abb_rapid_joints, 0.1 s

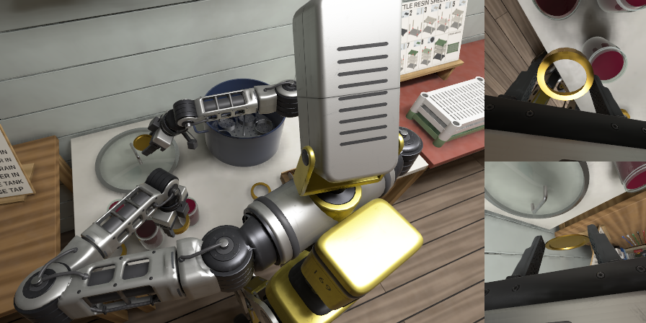R joints 84 -9 -90 61 -115 49 -152, 548 212 225, 44 50 -74, -76 65 -1, 64. L joints 81 71 -98 135 -104 81 104, 301 251 144, 0 0 -100, 63 -77 0, 73. Torso joints 411. Base. Camera -90 292 931, 48 -33 -81, -55 -84 2
T_ROB_R: MoveAbsJ [84.0,-8.9,-90.4,61.2,-114.6,49.3,-151.9], vmax, fine, tool0;
T_ROB_R: g_MoveTo 63.9;
T_ROB_L: MoveAbsJ [81.4,71.4,-98.0,134.8,-103.6,80.8,104.0], vmax, fine, tool0;
T_ROB_L: g_MoveTo 73.1;
Set_torso [410.6];
Set_base [0.0,0.0,0.0];

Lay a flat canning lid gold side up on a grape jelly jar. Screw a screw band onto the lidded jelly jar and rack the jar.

T_ROB_R: g_MoveTo 60.2;
T_ROB_L: g_MoveTo 65.2;
Set_base [0.0,0.0,0.8];
